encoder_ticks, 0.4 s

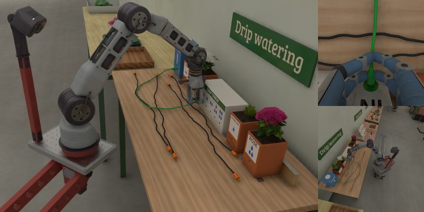R joints 29 32 95 -1 49 -77, 830 -294 48, 5 -4 -100, 66 75 0, 0, tips 19 -1 145, 18 8 147, -18 12 145, -18 -12 145. Torso joints 329. Base. Camera -492 -859 777, 76 45 -47, 52 -85 4
2380,2418,3128,2040,2607,1168,0,19,-1,145,18,8,147,-18,12,145,-18,-12,145,329,0,0,2048

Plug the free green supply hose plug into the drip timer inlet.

2383,2428,3101,2040,2618,1165,0,19,28,124,18,-36,112,-18,-29,117,-18,28,118,329,0,0,2048
